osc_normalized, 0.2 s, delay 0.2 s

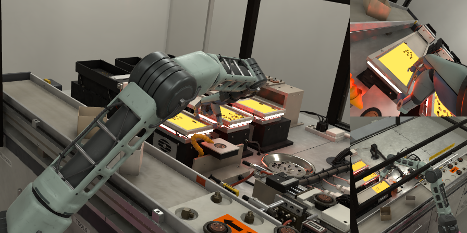R 940 62 145, 0 6 -100, -11 99 6, 38, tips 13 5 95, 13 74 96, 5 37 62, -8 34 55, -18 32 50. Camera -58 -862 644, 64 69 -34, 75 -65 11

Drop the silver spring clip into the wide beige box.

[0.000, 0.008, 0.003, 0.000, 0.000, 0.000, 0.09, 0.000, 0.010, -0.009, 0.000, -0.008, -0.015, 0.000, 0.000, 0.000, 0.000, 0.000, 0.000, 0.000, 0.000, 0.000]
